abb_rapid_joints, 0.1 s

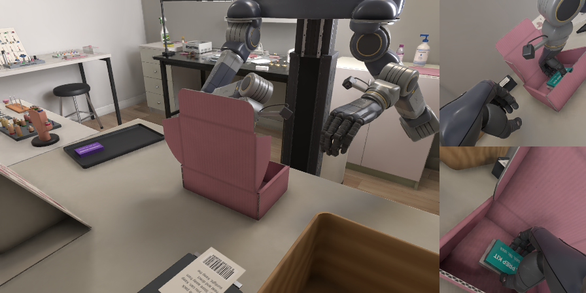R joints 8 46 -60 92 9 -95 60, 515 -3 816, 0 0 -100, 100 -10 0, 45, tips 16 15 124, 21 75 125, 4 75 125, -13 75 121, -27 72 109. L joints 94 38 -82 129 57 -63 -9, 437 205 914, 38 -19 -91, -80 42 -42, 15, tips 15 -32 125, 21 -62 126, 4 -62 125, -12 -63 121, -28 -65 109. Torso joints 491. Base. Camera 1107 312 1242, -76 -47 -45, -52 86 -2
T_ROB_R: MoveAbsJ [7.6,46.1,-60.4,92.0,8.6,-95.3,59.6], vmax, fine, tool0;
T_ROB_R: g_MoveTo 45.1;
T_ROB_R: Set_thumb [15.8,15.0,124.4];
T_ROB_R: Set_index [21.2,75.1,125.2];
T_ROB_R: Set_middle [4.1,75.1,125.1];
T_ROB_R: Set_ring [-13.1,74.9,121.4];
T_ROB_R: Set_little [-27.2,72.4,109.3];
T_ROB_L: MoveAbsJ [93.7,38.2,-81.6,129.0,57.4,-62.9,-9.1], vmax, fine, tool0;
T_ROB_L: g_MoveTo 15.3;
T_ROB_L: Set_thumb [14.9,-31.7,124.5];
T_ROB_L: Set_index [20.9,-62.2,125.7];
T_ROB_L: Set_middle [4.2,-62.0,125.4];
T_ROB_L: Set_ring [-12.1,-63.2,121.2];
T_ROB_L: Set_little [-27.9,-64.8,109.1];
Set_torso [491.4];
Set_base [0.0,0.0,0.0];

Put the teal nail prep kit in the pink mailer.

T_ROB_R: MoveAbsJ [7.8,45.6,-60.6,91.8,8.3,-94.7,59.6], vmax, fine, tool0;
T_ROB_R: g_MoveTo 30.4;
T_ROB_R: Set_thumb [15.6,26.8,122.5];
T_ROB_R: Set_index [21.0,69.1,125.1];
T_ROB_R: Set_middle [4.2,72.4,124.9];
T_ROB_R: Set_ring [-13.1,73.7,121.2];
T_ROB_R: Set_little [-27.2,72.2,109.3];
T_ROB_L: MoveAbsJ [93.6,38.2,-81.6,128.9,57.4,-62.9,-9.0], vmax, fine, tool0;
T_ROB_L: Set_thumb [15.0,-31.4,124.6];
T_ROB_L: Set_index [20.9,-62.1,125.7];
T_ROB_L: Set_ring [-12.1,-63.6,121.3];
T_ROB_L: Set_little [-27.8,-64.7,109.1];
